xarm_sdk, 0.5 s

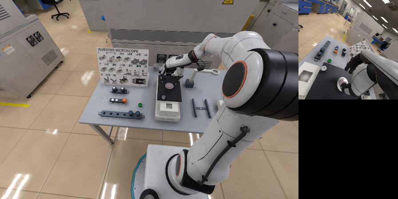R 553 74 930, -2 9 -100, 26 96 8, 48, tips 21 32 177, 34 101 178, 9 101 178, -14 57 94, -31 55 84. Base. Camera 17 160 1435, 59 5 -80, 8 -100 0
arm.set_servo_cartesian([552.7, 74.0, 929.9, 175.2, -2.3, 164.9])
arm.set_gripper_position(300)
arm.move_thumb(21.1, 31.6, 176.7)
arm.move_index(34.1, 101.0, 178.5)
arm.move_middle(9.2, 101.1, 178.3)
arm.move_ring(-13.7, 57.2, 94.0)
arm.move_little(-30.6, 55.0, 84.1)
base.move(0.0, 0.0, 0.0)

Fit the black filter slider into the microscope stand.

arm.set_servo_cartesian([551.5, 76.0, 930.5, 175.4, -2.1, 164.9])
arm.set_gripper_position(302)
arm.move_thumb(21.0, 31.4, 176.7)
arm.move_middle(9.2, 101.1, 178.2)
arm.move_ring(-13.8, 57.4, 93.2)
arm.move_little(-30.2, 55.0, 83.9)
base.move(-71.3, 94.5, 0.0)
